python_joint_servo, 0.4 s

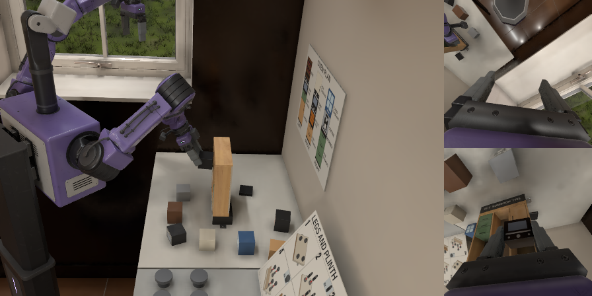R joints 136 21 36 113 -63 -76 147, 511 -200 190, 32 -39 -86, 77 63 0, 56. L joints 153 3 18 44 45 -143 67, 526 202 565, 0 0 -100, 0 100 0, 94. Torso joints 829. Base. Camera -461 -1190 1069, 64 57 -51, 69 -72 5
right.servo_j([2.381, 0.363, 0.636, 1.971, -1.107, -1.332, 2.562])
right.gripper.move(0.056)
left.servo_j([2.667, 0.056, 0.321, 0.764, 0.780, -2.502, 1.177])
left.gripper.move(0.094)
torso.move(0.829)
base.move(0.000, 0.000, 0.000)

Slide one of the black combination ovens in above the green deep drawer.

right.servo_j([2.375, 0.449, 0.617, 1.983, -1.208, -1.287, 2.430])
right.gripper.move(0.046)
left.servo_j([2.663, 0.055, 0.321, 0.759, 0.782, -2.505, 1.179])
